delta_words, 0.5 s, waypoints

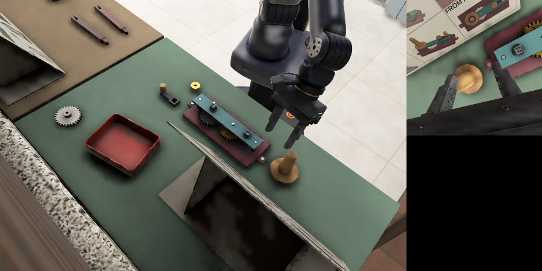R 222 632 461, -27 91 -31, -56 11 82, 55. Base. Camera 761, 5 81 58, 100 -6 0

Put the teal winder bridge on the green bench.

R left 53 down 11 away 47 tipaway 2 cw 33 tipright 11 B500500500
